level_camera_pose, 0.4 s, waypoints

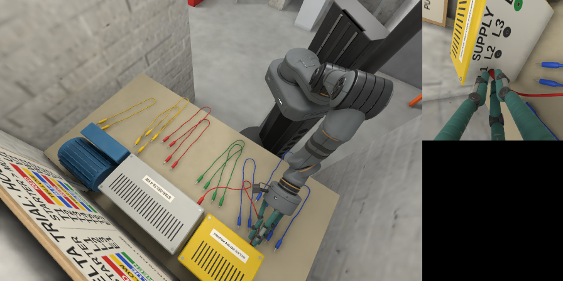R 165 703 -13, -44 56 -71, -60 41 69, 16. Base. Camera 831, 2 90 45, 100 -3 0
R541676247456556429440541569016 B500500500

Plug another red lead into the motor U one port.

R542675247456556429440541569031
